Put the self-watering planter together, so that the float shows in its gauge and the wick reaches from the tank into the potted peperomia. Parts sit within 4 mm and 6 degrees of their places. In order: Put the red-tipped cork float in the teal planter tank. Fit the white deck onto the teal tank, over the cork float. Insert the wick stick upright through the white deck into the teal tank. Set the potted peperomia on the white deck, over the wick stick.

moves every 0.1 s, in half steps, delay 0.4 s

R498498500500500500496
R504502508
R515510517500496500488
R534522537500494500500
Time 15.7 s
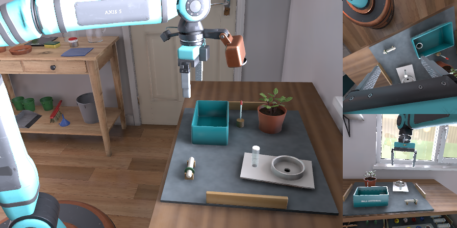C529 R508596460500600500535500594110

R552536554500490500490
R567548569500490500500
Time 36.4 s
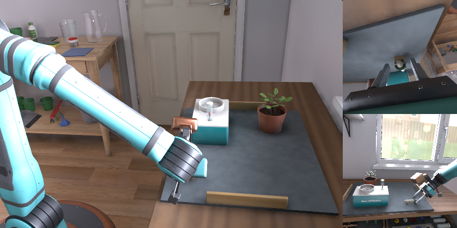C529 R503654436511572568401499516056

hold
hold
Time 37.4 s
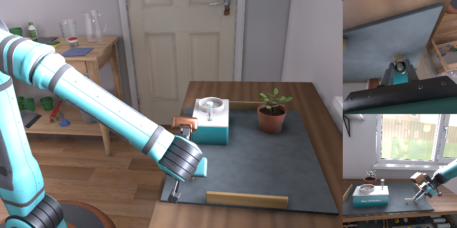C529 R503652436511572568401499516029

R517438565460472502500
R517444565458470498500
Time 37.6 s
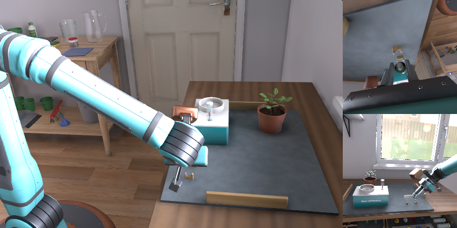C529 R503644438508576565401500513029

R517448563458470498500
R517450563458470496500
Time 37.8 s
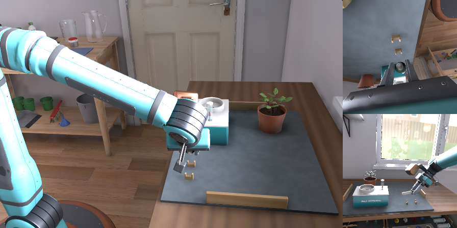C529 R504638443503582558400500506029

R519454563460470494500
R519456565460470492500
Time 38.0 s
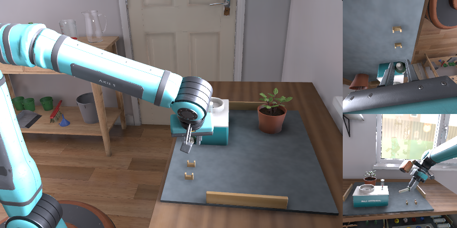C529 R506633448499588548400500498029

R519458565460470490500
R521458565461472488500
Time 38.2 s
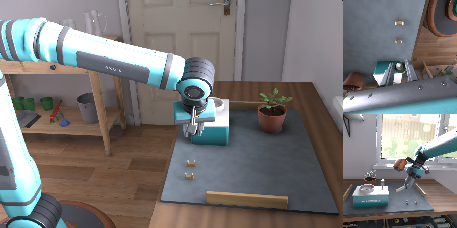C529 R507629453496593537401500490029

R521460563461472486500
R523460563461470484500
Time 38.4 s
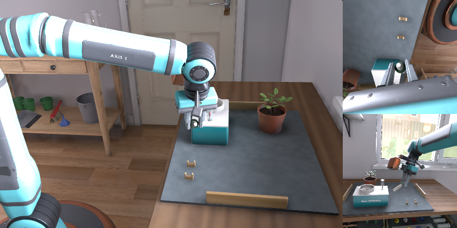C529 R509626458495597525402500481029

R523464563461470484500
R525464565461470482500
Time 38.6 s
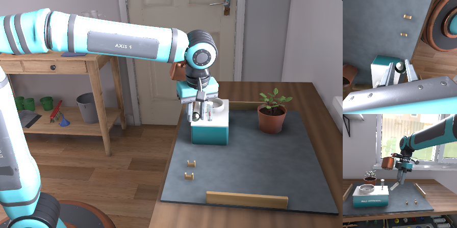C529 R510622463496599514404500473029

R525466565463470481500
R525468565463470477500
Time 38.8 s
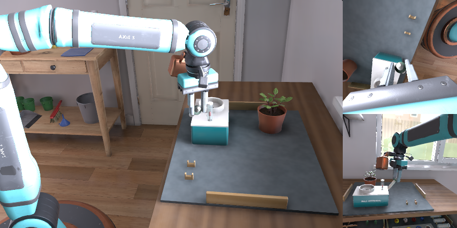C529 R512619468499600503406500466029

R525468565465470477500
R527470567467470475500
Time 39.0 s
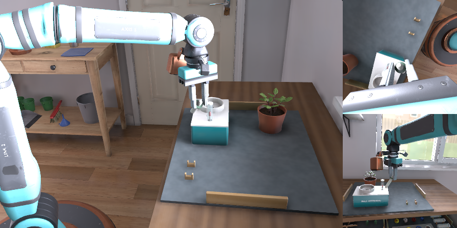C529 R514617474504600492409500458029

R527474567467470473500
R529478569469470471500
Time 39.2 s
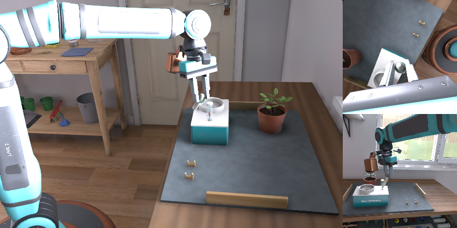C529 R516614479510598482413500450029

R527482569469470471500
R527488571471470469500
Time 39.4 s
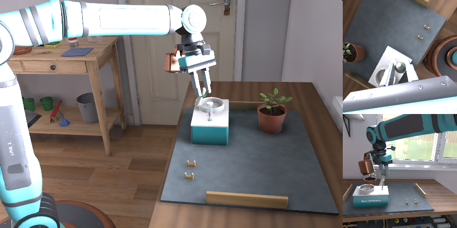C529 R519612484518595474418500443029

R527496571471472469500
R527516567475472469500
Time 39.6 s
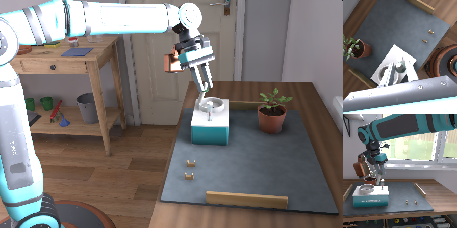C529 R521610490527590467423500437029

R522534561477474473500
R516550541485482481500
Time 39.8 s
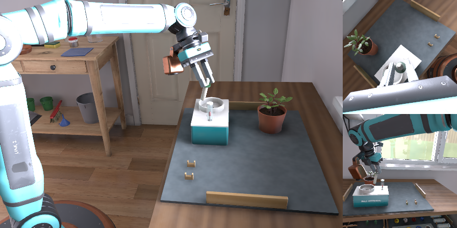C529 R523609495537585462428500431029

R507552524492490488500
R500538508
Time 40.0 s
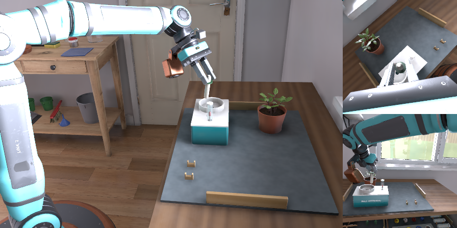C529 R526609501547578459434500425029

hold
hold
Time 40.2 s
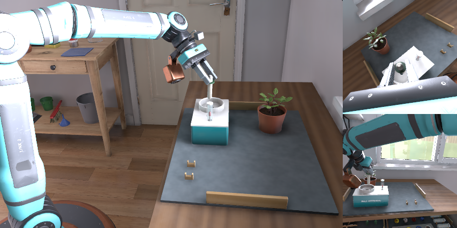C529 R528612506556571458439500421029

hold
hold
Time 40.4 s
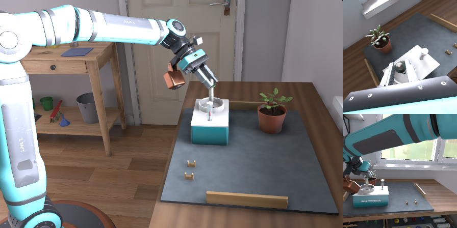C529 R529616508559569457441500419029

hold
hold
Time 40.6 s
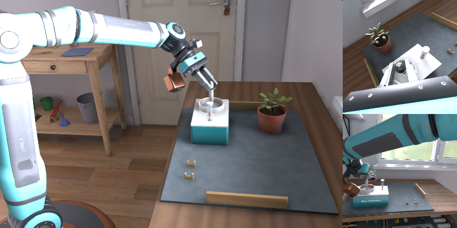C529 R529618508559568457441500419029

hold
hold
R498496496
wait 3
R496498500
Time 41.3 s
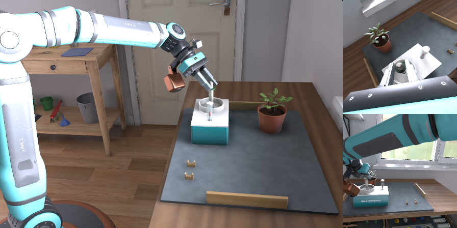C529 R529618508559568457441500419029

R498500500
R498510500
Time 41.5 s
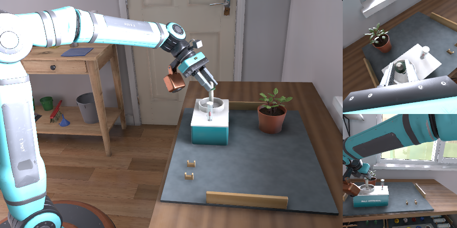C529 R529618507559568457441500419029

R500522498500500502500
R500532498
R498538498
R498546500
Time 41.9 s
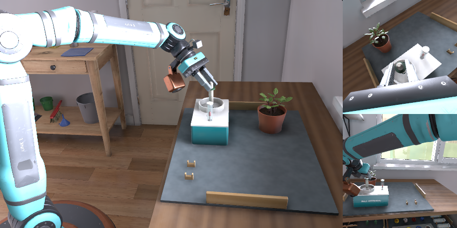C529 R529618508559568457441500419029

R496556500
R498560500
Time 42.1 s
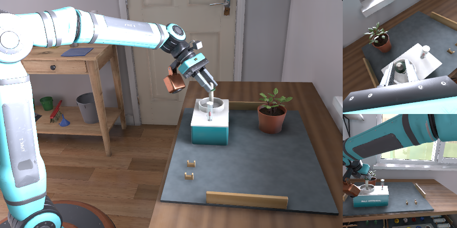C529 R529620508559569457441500419029

R498554498
R498542498
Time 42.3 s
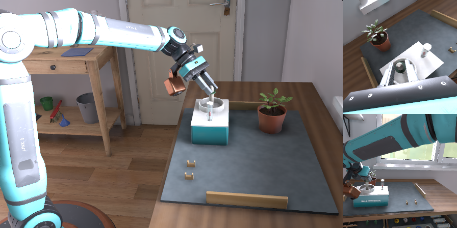C529 R529623507559569457441500419029

R496530498
hold
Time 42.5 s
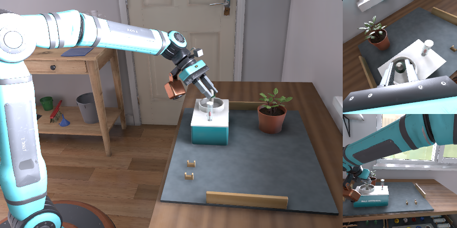C529 R529627508559569457441500419029

hold
R498500500
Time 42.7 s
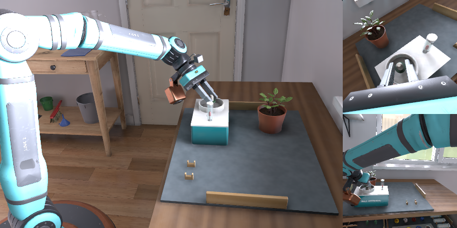C529 R529632508559569457441500419029

hold
hold
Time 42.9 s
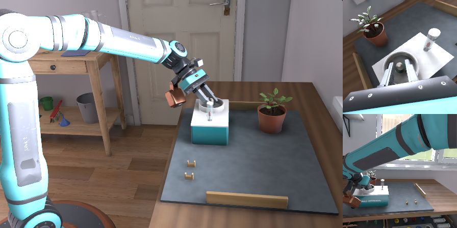C529 R529635508559569457441500419029

hold
R498498498500500500510
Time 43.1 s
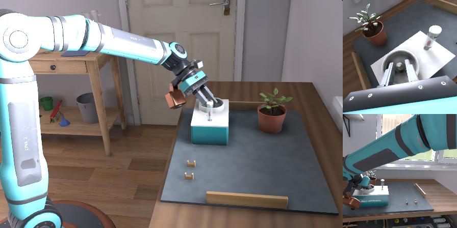C529 R529636508559569457441500419029

R498498498500500500509
hold
hold
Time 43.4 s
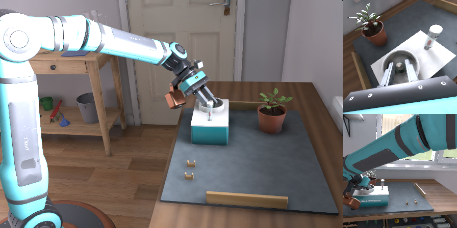C529 R529636508559569457441500419029

R498494498
R498476498
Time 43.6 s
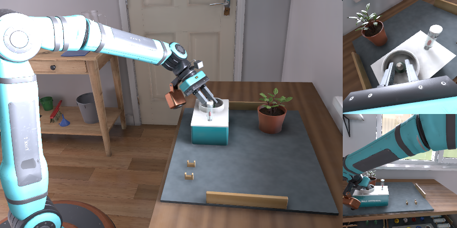C529 R529636508559569457441500419038

R500454498500500500506
R514426497504494506500
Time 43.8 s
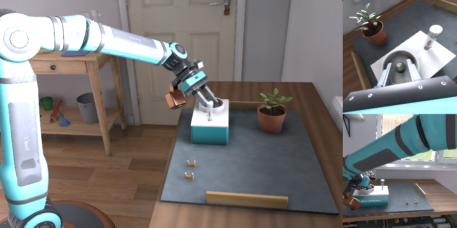C529 R529636508559569457441500419038

R534412495510488512511
R560416492515480521500
R580430489519476529510
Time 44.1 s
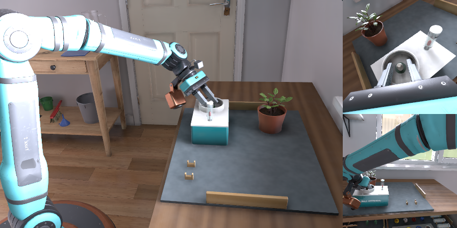C529 R529636508558569457441500419038

R592450486519472533500
R596464486519470535511
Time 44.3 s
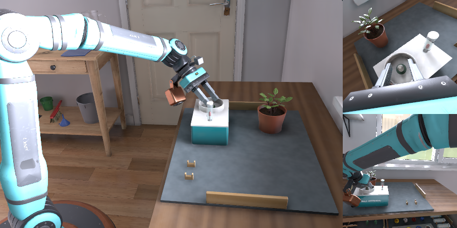C529 R529631507558570458442499419044

R594474486520468537500
R591478484518468537510
